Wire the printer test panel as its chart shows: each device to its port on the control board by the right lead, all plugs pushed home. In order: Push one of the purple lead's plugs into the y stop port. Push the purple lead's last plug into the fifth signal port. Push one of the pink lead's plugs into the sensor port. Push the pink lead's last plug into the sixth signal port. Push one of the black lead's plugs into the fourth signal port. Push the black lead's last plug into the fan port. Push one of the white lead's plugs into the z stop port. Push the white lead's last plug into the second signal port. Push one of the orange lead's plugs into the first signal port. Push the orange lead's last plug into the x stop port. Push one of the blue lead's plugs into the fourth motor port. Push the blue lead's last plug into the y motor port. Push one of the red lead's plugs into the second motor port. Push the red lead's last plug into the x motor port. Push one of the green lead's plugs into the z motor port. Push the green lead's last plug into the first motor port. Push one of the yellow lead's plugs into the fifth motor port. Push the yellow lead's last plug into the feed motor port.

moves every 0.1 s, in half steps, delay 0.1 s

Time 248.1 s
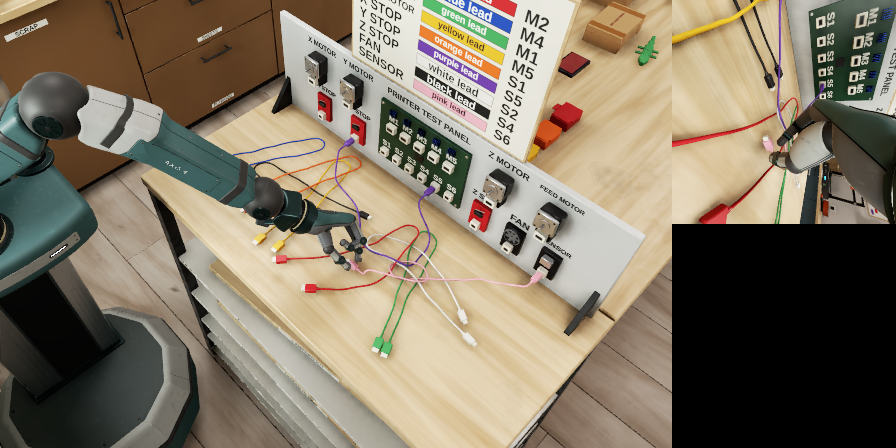C551 R504744422539580454576500565005t515533624i515561625m506543574e394646423

R492504492
R497506495
hold
R500504500
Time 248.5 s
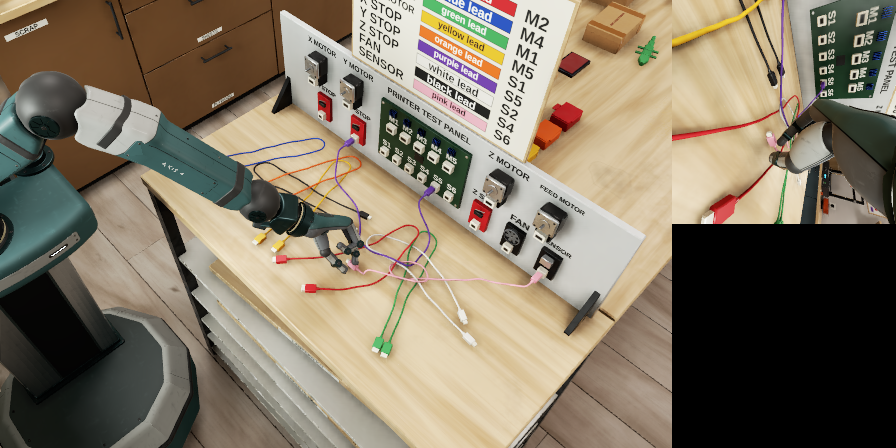C551 R503745421539580454577500564005t515533624i515561625m506543574e394645422

R503500503
R505500505
R507502505500498500500
R505502505
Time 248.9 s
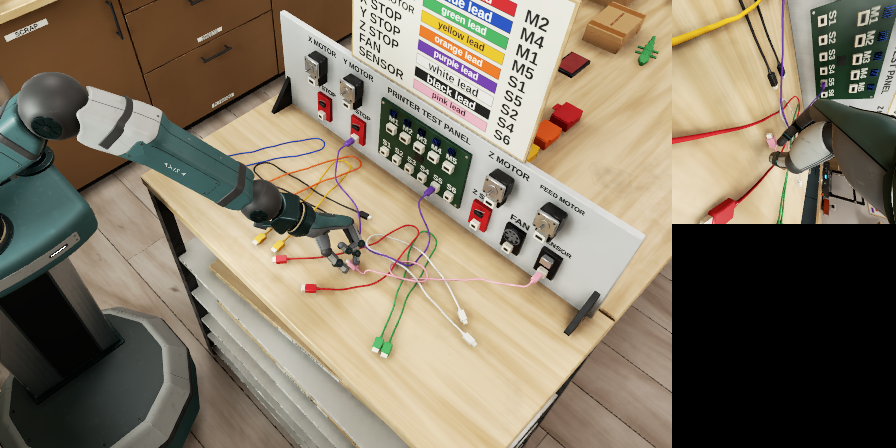C551 R504745422539580454576500565005t515533624i515561625m506543574e394646423

R506502507
R506504507
R505504505
R505504503
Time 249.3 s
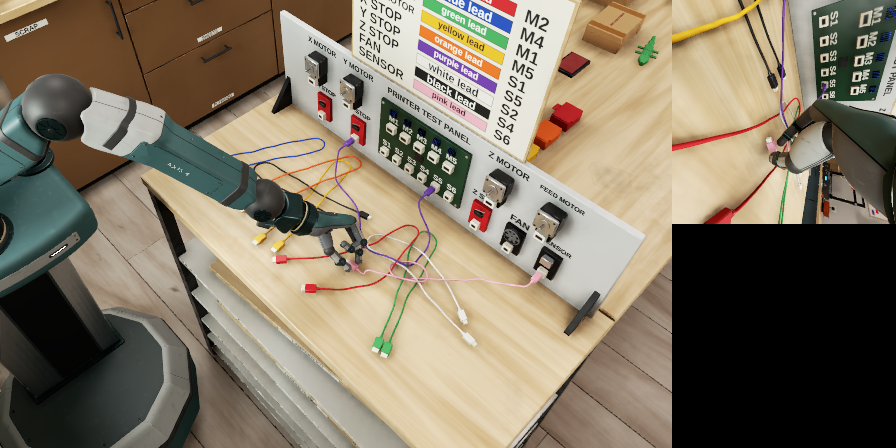C551 R505746423539580454576500565005t515533624i515561625m506543574e395647423

hold
R500500502
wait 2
R500498500
R500490500500500502500t500504500i500496500
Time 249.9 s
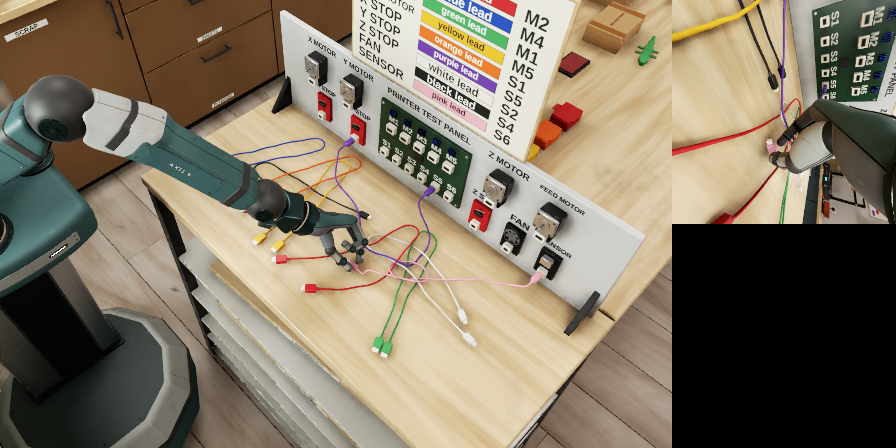C551 R505746423539580455576500565005t515533624i515561625m506543574e395647423

R498480498504504501500
R493482497510508492500t500504500
R490492494513512483500t500504500i500496500
R490498494514512481500t500504500i500496500
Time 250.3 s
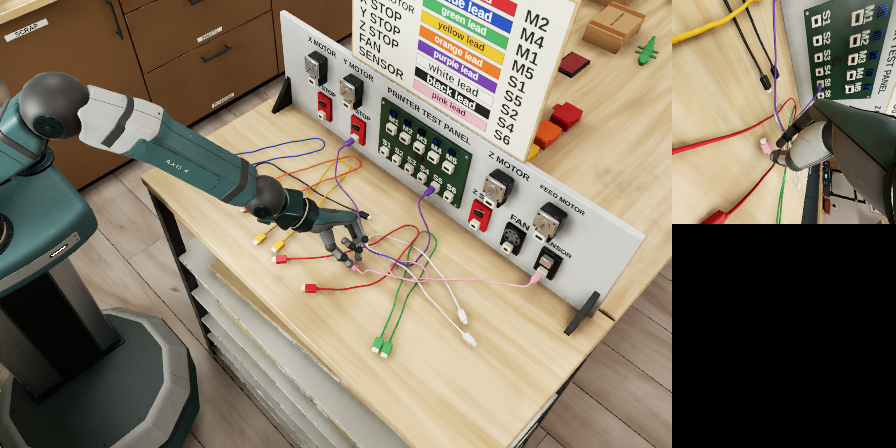C551 R505744423539581456577498564000t515536624i516558625m506543574e394646423

R493498495511508485500t500504500i500496500
R496500499507504492500t500504500i501495500
Rt500501500i500498500
Rt501505498i501494498m500500499
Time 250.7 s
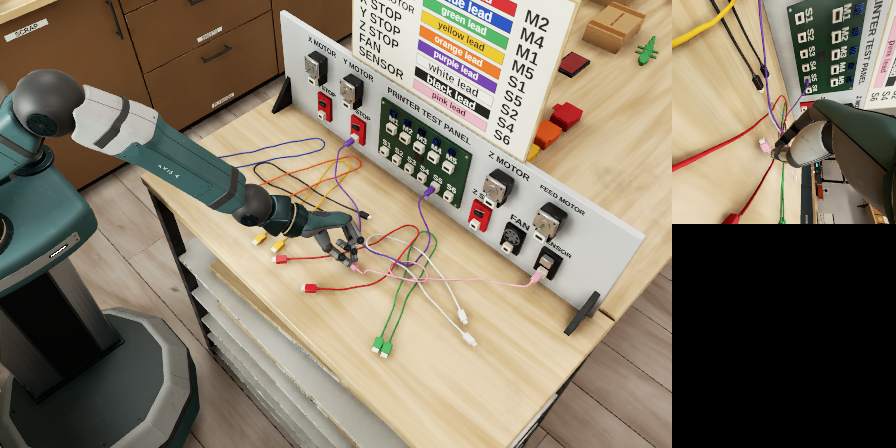C551 R504743423545580460580483557000t515540624i516554626m506543574e393644422

R500500498500500500500t501511497i502489496m500500497
Rt501508499i501495499
Rt500505499i500499500m500500497
R500500500t500504499i499502501m500500499
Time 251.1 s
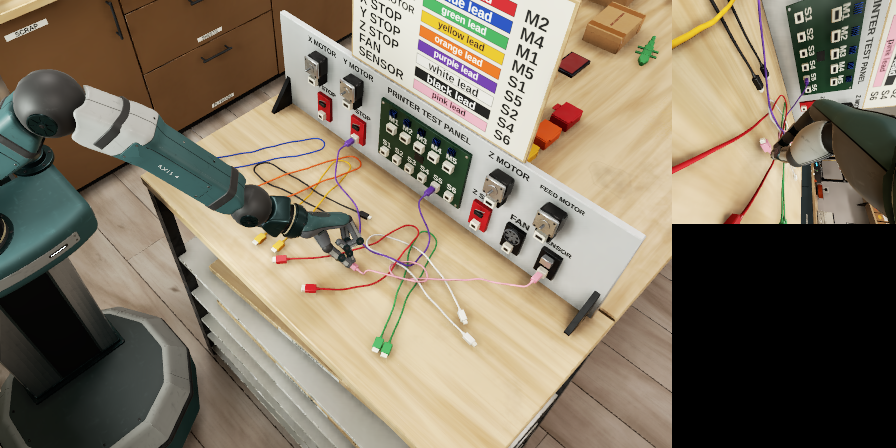C551 R504743423545580460580483557000t515539625i517549625m506543572e393644422

Rt500503499i500501500m500500501
Rt501506498i501497499
R500502500m500500501
R502508500t500503499i500501500
R502512500i500501500m500500501
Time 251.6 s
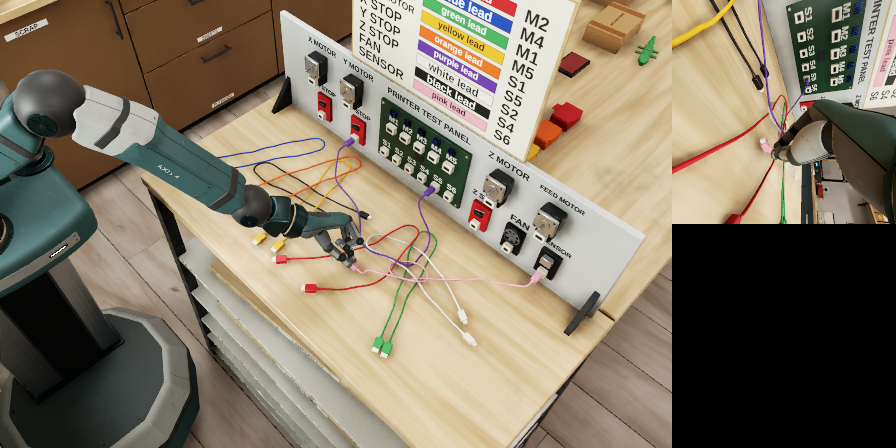C551 R504743423545580460580483557000t515540625i517551625m506543572e393645422

R502512500
R500510500t500503499m500500502
hold
R500506502t500503499
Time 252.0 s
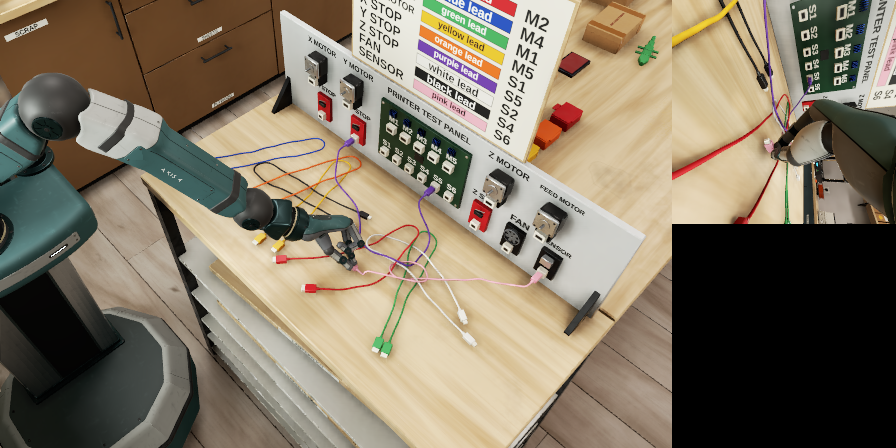C551 R504745423545580460580483557000t515539625i517551625m506543573e394646422

R503506503
R505506505t500503499
R506506507500498500500i500502500
R506504507t501509498i501495498
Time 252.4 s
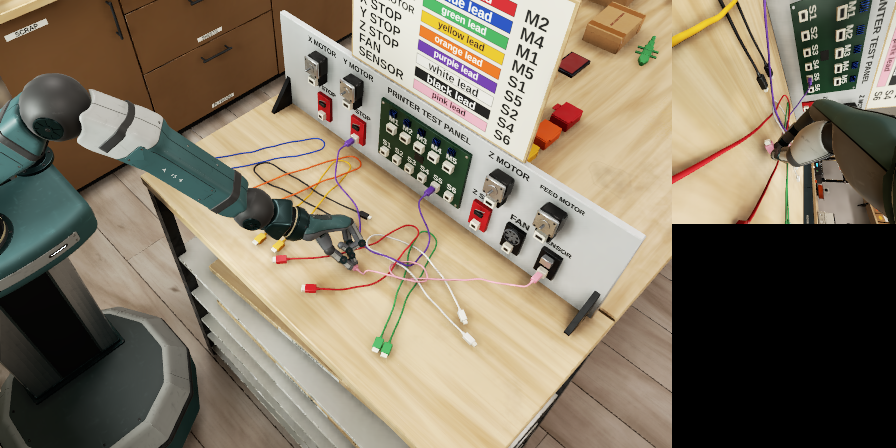C551 R505746423545580460580482557000t514539625i517550625m506543574e395646423

R506506507t501512497i501493497m500500497
R508506507
R506508507m500500497
R503508505m500500497
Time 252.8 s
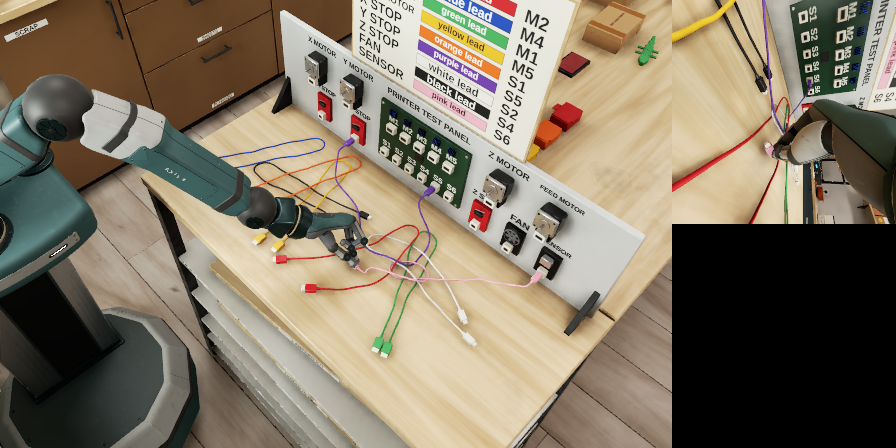C551 R506745424546579461580482558000t513542625i518548624m506543572e395647423

R503508503t504510498i501494498m500500497
R503508503
Rm500500498
hold
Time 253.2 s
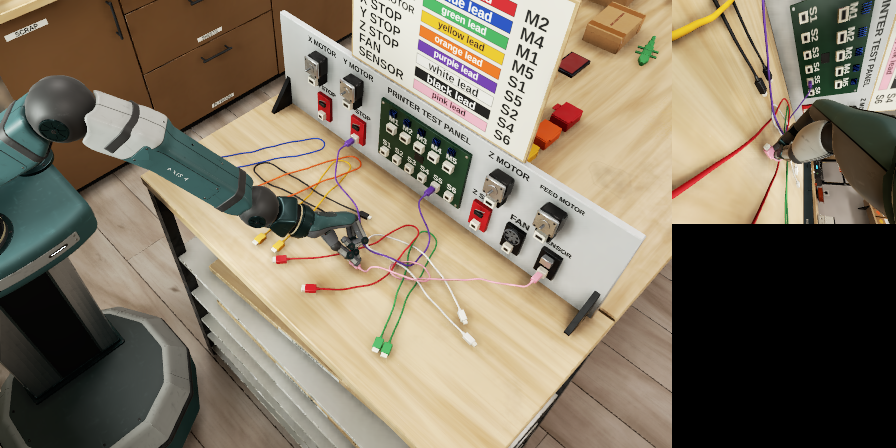C551 R507746425546580461580482558000t510542625i518548625m506543568e396648424

hold
R502508502t506510497i501492497
R505510505500498500500t506511497i501491497m500501499
R505510505t506512497i501490496m500501498
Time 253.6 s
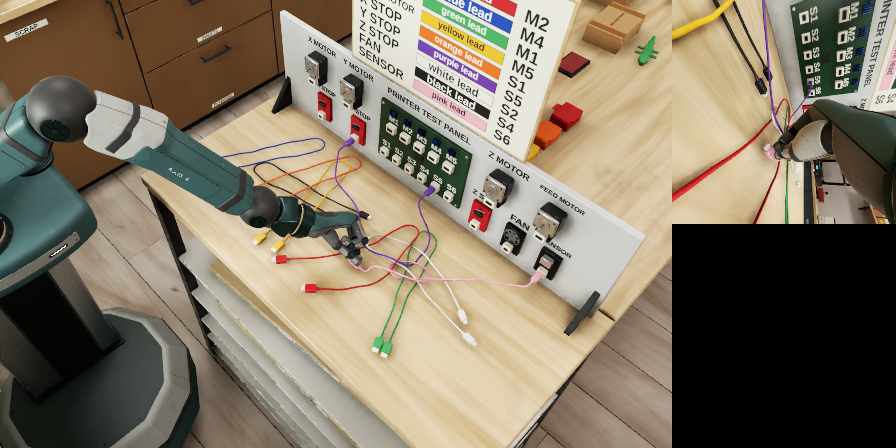C551 R507746425546580461580482558000t509543625i518549625m506544567e396648424

R505508503t506508498i500492497
R502508502500500502500
R500506502499498504500i501494498m500499500
R500492500492494512500t508509498m500499501
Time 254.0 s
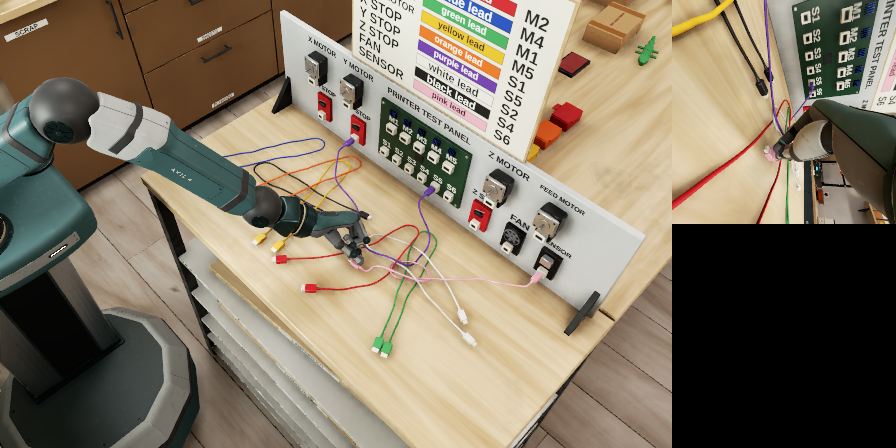C551 R508747426547579461579482558000t508543624i517547624m506545566e397649424

R495480497484490520500
R487480488481486525500t506501500i499503501m500500502
R482490483481486525500t506500500m500500504
R489502488487492517500m500500505
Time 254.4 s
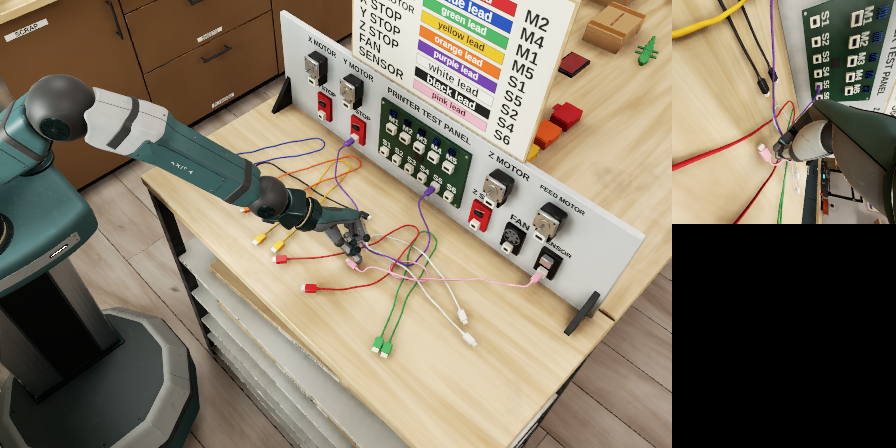C551 R507744425540581456576498565000t509543625i518548625m506544567e395647424

R499508496495496507500t506504499i500498499m500500505
R502510502t506507498i501496498m500500502
R505508505t506509497i501493497m500500499
R505506505t506509497i501493498m500500497
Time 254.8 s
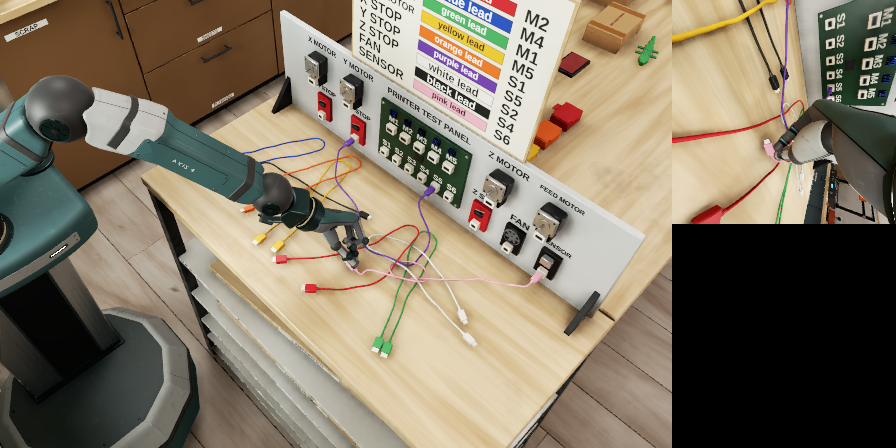C551 R505745424535581453573507568000t510542624i517550625m506544572e396648424

R505506505t506509498i502491497m500500497
Ri501493498m500500497
Rm500500497
Rt506509498i500493497m500500497
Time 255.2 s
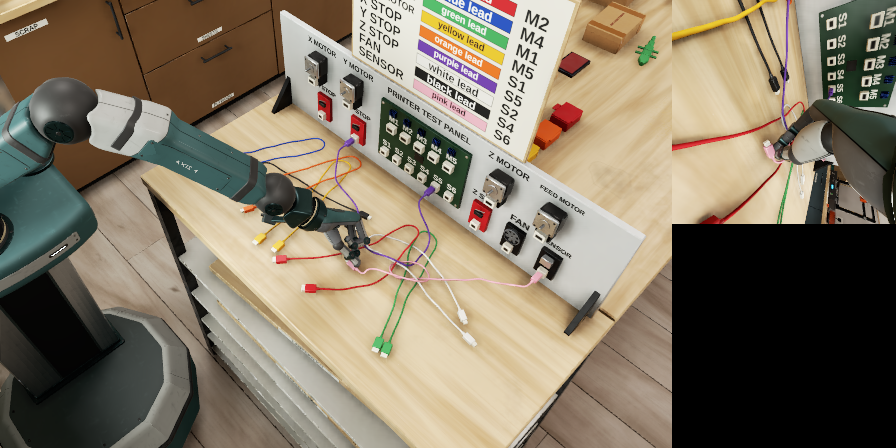C551 R506746425536581453573507568000t510543624i518549625m506544569e397649424

Rt505502500i499502500
Rt506501500m500500502
Rt506505499i500498500m500500503
Rt506507498i501494498m500500502
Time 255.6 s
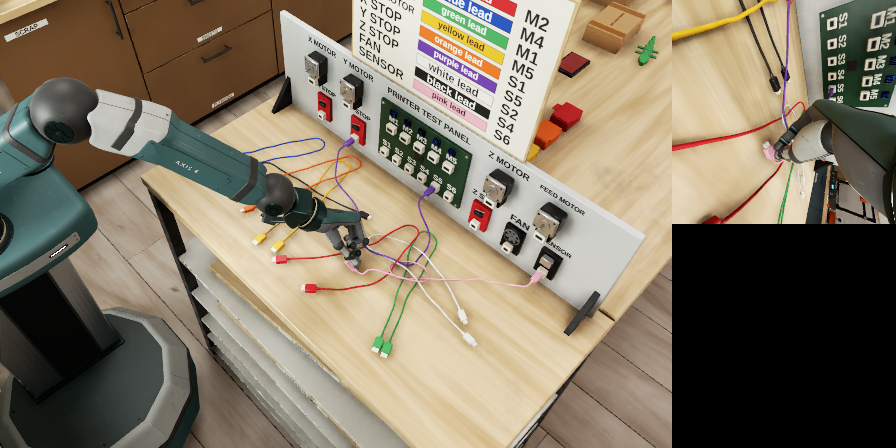C551 R506747425536581453573507568000t509542625i517550625m507544566e397649424

Rt505508498i501492498m500500499
R500500500502500498500t505509497m500500497
R498502498503504495500t506509497i502492497m500500497
R496502499505504495500t506508498i501494498m500501498
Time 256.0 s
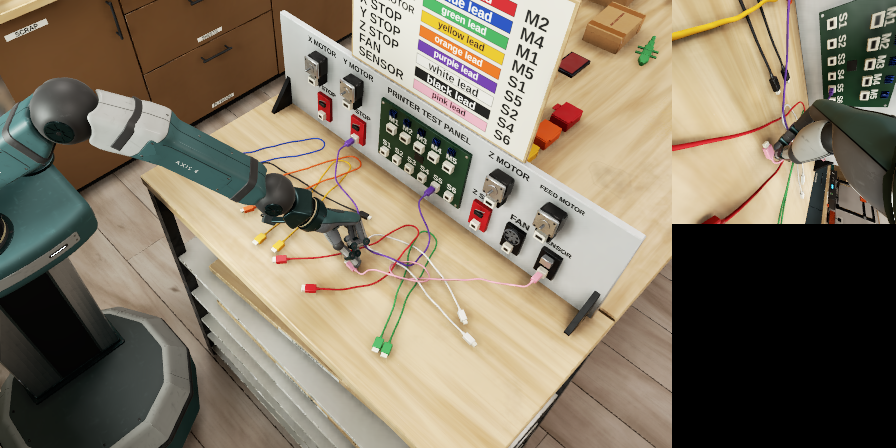C551 R506747425536581453573506568000t510543624i517550625m507544567e397649424

R494502499t506507498i501495498
R492500500
R490500500m500500501
R486500501t506510497i501492497m500500501
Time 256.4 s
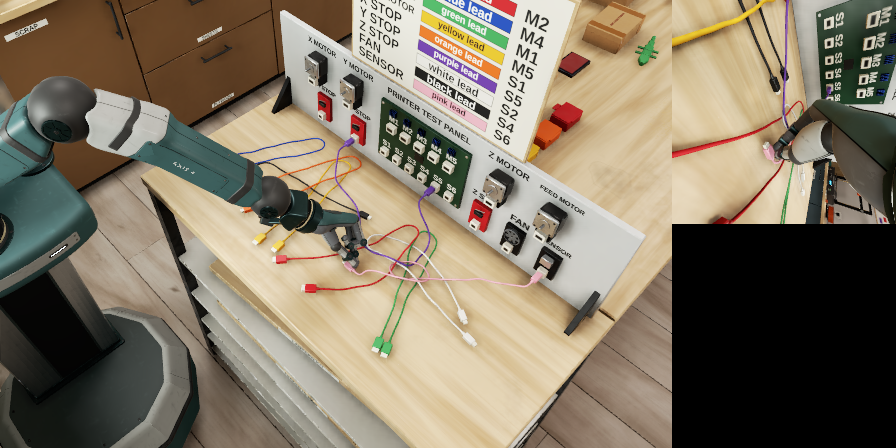C551 R505747424537581454575503566000t510543624i517550625m506545565e396648424

R484500503t506512496i501490496m500500499
R482500504m500500498
R484500501t506511497i501491497m500500497
R484500501t506508498i501494498
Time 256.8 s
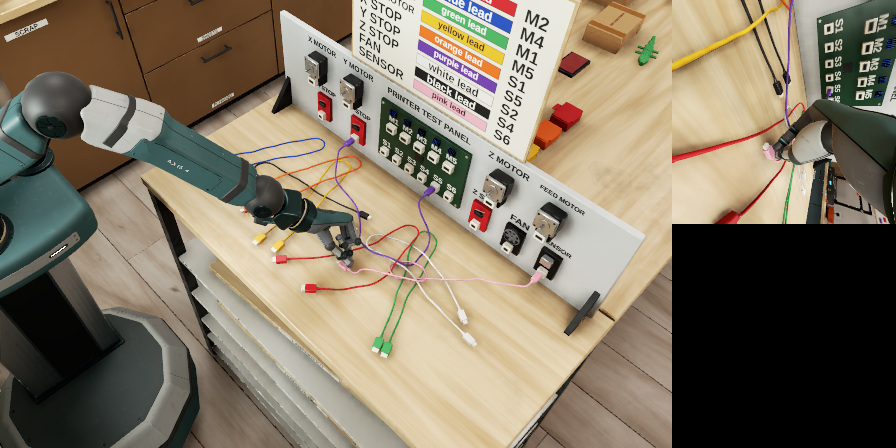C551 R502747425537581454575503567000t509543624i517549625m506545565e394646424

R484500501t506505499i501496499m500500501
R486500501t506502500i500499500m500500503
R490500502m500499506
R494500501t506502500i499500500m500499506
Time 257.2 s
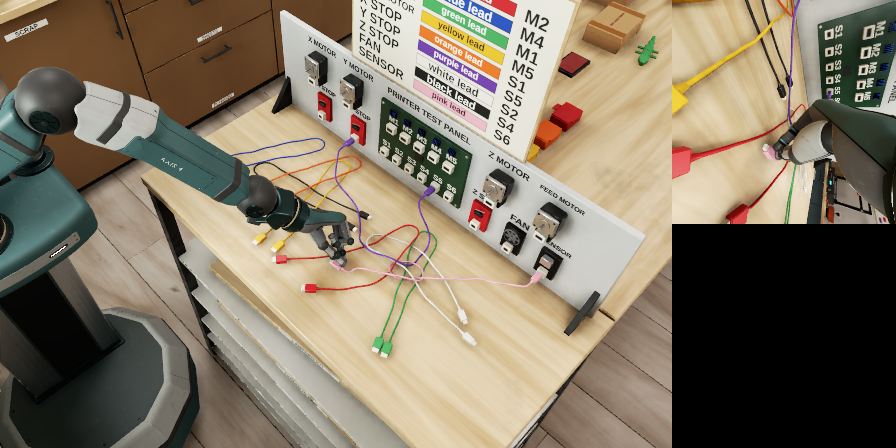C551 R499747425537581455574503567000t510543624i517550625m506544565e393644424

Rt505501500i500501500m500499506
Rm500500504
Rt505503499i500498499
Rt505502500i500501501m500500502
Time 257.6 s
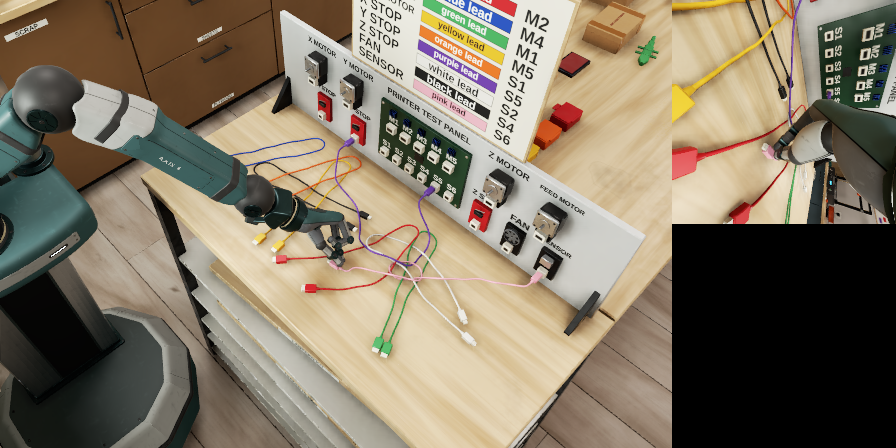C551 R498747425537581455574503567000t510541625i517550625m506543572e392644424

hold
hold
R500494500495494495500t505509498i501494498m500500499
R500488500490490492500t505512496i501490496m500500498
